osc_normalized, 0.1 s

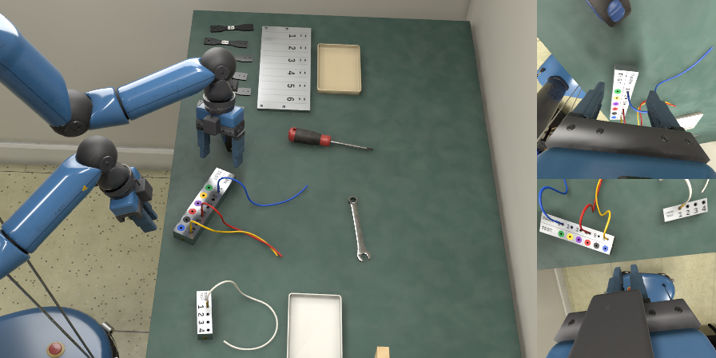R 394 153 126, 34 8 -94, 22 -97 0, 16. L 491 386 88, 7 -29 -96, 95 -26 15, 74. Camera 815 -863 1610, -11 62 -78, 98 19 2

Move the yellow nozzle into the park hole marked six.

[0.000, 0.000, 0.000, 0.000, 0.000, 0.000, 0.65, -0.002, 0.015, 0.038, 0.013, -0.032, 0.001, -0.57]
